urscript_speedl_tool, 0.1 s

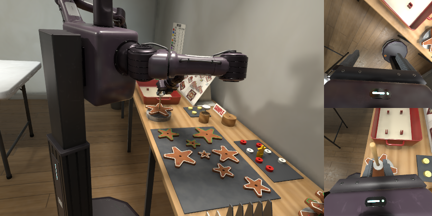R 35 406 1132, -30 71 64, 91 0 42, 28. L -252 301 1361, 0 100 0, 72 0 -69, 110. Base. Camera 555, 4 40 91, 100 -10 0

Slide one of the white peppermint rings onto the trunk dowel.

speedl(in_tool([-0.135, 0.000, 0.132, 0.00, 0.00, 0.00]), a=5) # right
rq_move(199) # right
speedl(in_tool([0.000, 0.000, 0.000, 0.00, 0.00, 0.00]), a=5) # left
rq_move(0) # left
set_base([0.000, 0.000, 0.00])
